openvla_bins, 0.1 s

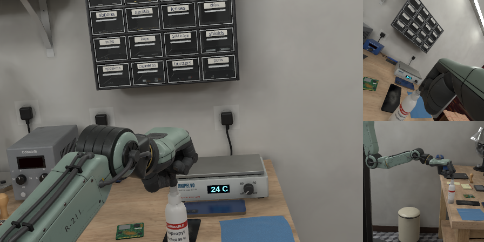R -16 113 889, 28 69 66, 31 -72 62, 0, tips 27 53 96, 23 59 149, 8 52 90, -14 48 80. Camera 488, -8 -97 -23

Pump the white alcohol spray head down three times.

128 123 128 128 128 128 0 128 128 128 128 128 128 128 128 128 128 128 128
